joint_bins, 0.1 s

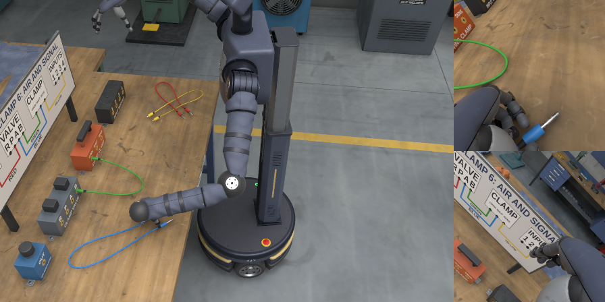R joints 126 19 -83 89 -91 97 -110, 509 -17 528, 0 0 -100, 100 0 0, 96, tips 15 -12 123, 21 106 124, 4 106 125, -13 107 122, -28 104 102. L joints 11 53 -10 74 92 -88 -75, 406 426 -2, -24 -6 -97, -34 94 3, 10, tips 18 -29 106, 18 -65 108, 6 -43 74, -10 -40 66, -21 -39 60. Torso joints 787. Base. Camera 218 1435 1366, -5 -70 -72, -100 8 0

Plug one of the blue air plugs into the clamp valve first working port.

128 128 128 128 128 128 128 255 128 128 128 128 128 128 128 128 128 128 128 128 128 128 128 128 128 128 127 129 128 127 11 128 128 128 129 130 128 128 128 128 128 128 128 128 128 128 128 128 128 128
